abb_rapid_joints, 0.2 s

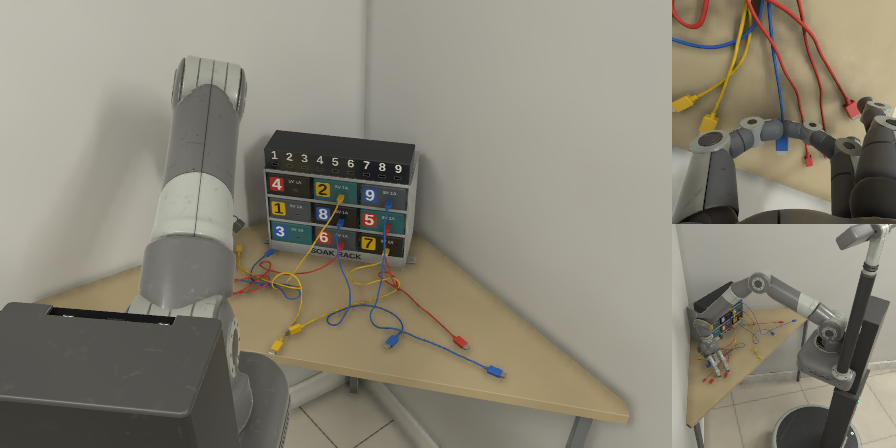R joints -6 63 16 78 -29 56 -155, 645 195 25, -12 4 -99, -96 26 13, 0, tips 0 -12 158, 30 100 174, 0 7 160, -30 100 173. Torso joints 813. Base. Camera -419 -239 955, 80 10 -59, 12 -99 -1
MoveAbsJ [-6.2,62.7,16.3,77.6,-29.3,56.2,-154.8], vmax, fine, tool0;
g_MoveTo 0.0;
Set_thumb [0.0,-12.4,157.9];
Set_index [30.3,100.1,173.6];
Set_middle [0.0,6.8,160.3];
Set_ring [-30.3,100.4,173.4];
Set_torso [813.0];
Set_base [0.0,0.0,0.0];

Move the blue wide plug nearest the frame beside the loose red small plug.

MoveAbsJ [-6.5,64.6,17.1,76.4,-31.0,56.7,-159.1], vmax, fine, tool0;
g_MoveTo 0.1;
Set_thumb [0.0,-7.8,155.2];
Set_index [30.3,95.8,176.0];
Set_middle [0.0,-0.3,156.1];
Set_ring [-30.3,96.3,174.9];
Set_base [0.1,0.0,0.0];
